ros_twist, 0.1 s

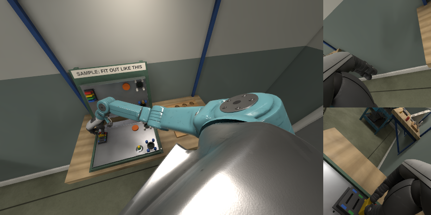R 577 -81 71, 1 1 -100, 57 82 1, 1, tips 15 35 124, 16 58 125, 6 44 74. L 360 302 255, 0 0 -100, -100 0 0, 96, tips 15 12 123, 21 -106 124, 4 -106 125. Base. Head -50 46. Camera 82 -61 634, 45 -53 -72, -76 -65 0

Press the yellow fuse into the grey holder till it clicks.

right_twist: {linear: {x: -0.011, y: -0.011, z: -0.033}, angular: {x: 0.00, y: 0.00, z: 0.00}}
right_gripper: {position: 0.001}
right_thumb: {thumb_x: 0.000, thumb_y: 0.000, thumb_z: 0.000}
right_index: {index_x: 0.000, index_y: 0.000, index_z: 0.000}
right_middle: {middle_x: 0.000, middle_y: 0.000, middle_z: 0.000}
left_twist: {linear: {x: 0.000, y: 0.000, z: 0.000}, angular: {x: 0.00, y: 0.00, z: 0.00}}
left_gripper: {position: 0.096}
left_thumb: {thumb_x: 0.000, thumb_y: 0.000, thumb_z: 0.000}
left_index: {index_x: 0.000, index_y: 0.000, index_z: 0.000}
left_middle: {middle_x: 0.000, middle_y: 0.000, middle_z: 0.000}
cmd_vel: {linear: {x: 0.000, y: 0.000}, angular: {z: 0.00}}
head: {pan: 0.00, tilt: 0.00}
